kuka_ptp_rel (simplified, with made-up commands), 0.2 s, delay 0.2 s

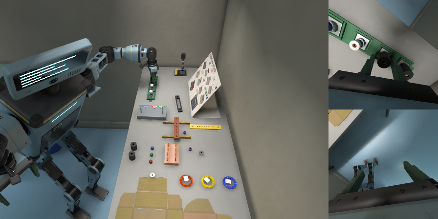R joints 33 116 23 125 126 -94 41, 341 -364 278, 0 0 -100, 0 -100 0, 110. L joints 128 112 -98 85 87 -89 -163, 236 736 56, 0 0 -100, -69 72 0, 45. Torso joints 358. Base. Camera 968 -503 983, -35 67 -65, 89 45 0

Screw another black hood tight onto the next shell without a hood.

L: PTP_REL {A1 -0.21, A2 -0.01, A3 3.10, A4 3.08, A5 0.29, A6 -3.00, A7 7.15}
L: GRIP(49.1)
